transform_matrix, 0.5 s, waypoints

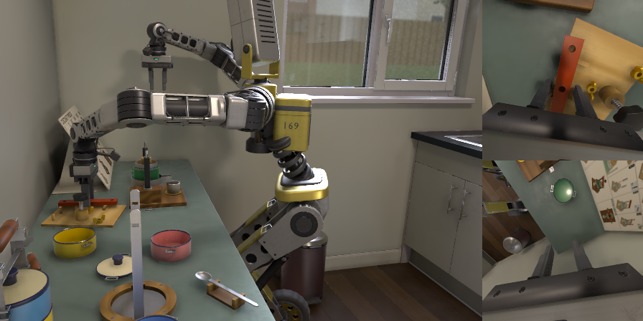R 459 -220 343, 0 0 -100, 99 13 0, 36. L 529 224 30, 0 0 -100, -28 96 1, 44. Base. Camera -85 1312 465, 13 -96 -25, -99 -14 3
right matrix: -0.127 0.992 0.002 0.459 0.992 0.127 0.002 -0.220 0.002 0.002 -1.000 0.343; gripper: 0.036
left matrix: -0.959 -0.284 -0.004 0.529 -0.284 0.959 0.004 0.224 0.003 0.005 -1.000 0.030; gripper: 0.044
base: 0.000 0.000 0.000

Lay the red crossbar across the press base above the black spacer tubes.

left matrix: -0.959 -0.284 -0.004 0.529 -0.284 0.959 0.004 0.224 0.003 0.005 -1.000 0.031; gripper: 0.020
